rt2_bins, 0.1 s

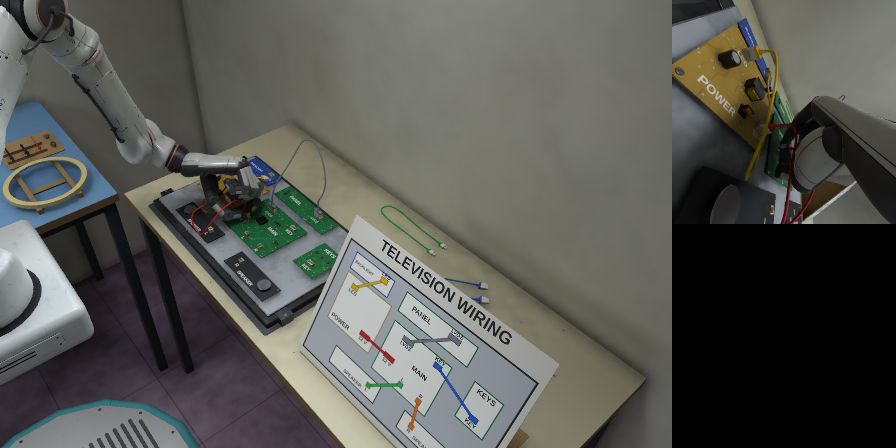R 605 87 45, 6 -65 -76, 97 -16 21, 0, tips 21 54 154, 27 77 158, 9 62 95, -14 59 84, -30 57 76. Base. Camera 105 -854 967, 47 58 -67, 78 -63 0

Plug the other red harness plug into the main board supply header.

0 128 128 129 128 128 128 255 128 128 128 128 128 128 128 129 127 128 128 127 127 128 127 128 128 128
